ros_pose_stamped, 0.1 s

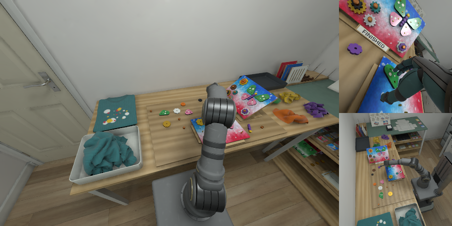R 442 -328 79, 0 0 -100, -26 -96 0, 57, tips 12 4 105, 18 74 106, 3 74 106. Base. Camera 18 138 622, 67 -17 -72, -25 -97 0
pose: {position: {x: 0.4420, y: -0.3276, z: 0.0789}, orientation: {x: 0.991, y: -0.134, z: -0.001, w: 0.000}}
gripper: {position: 0.0574}
thumb: {thumb_x: 0.0121, thumb_y: 0.0039, thumb_z: 0.1046}
index: {index_x: 0.0179, index_y: 0.0738, index_z: 0.1056}
middle: {middle_x: 0.0028, middle_y: 0.0739, middle_z: 0.1056}
base: {forward: 0.0000, left: 0.0000, turn_left: 0.000}

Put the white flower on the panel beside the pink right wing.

pose: {position: {x: 0.4722, y: -0.2733, z: 0.0787}, orientation: {x: 0.999, y: 0.036, z: -0.001, w: 0.000}}
gripper: {position: 0.0582}
index: {index_x: 0.0178, index_y: 0.0734, index_z: 0.1055}
middle: {middle_x: 0.0038, middle_y: 0.0745, middle_z: 0.1056}
base: {forward: 0.0002, left: 0.0001, turn_left: 0.000}
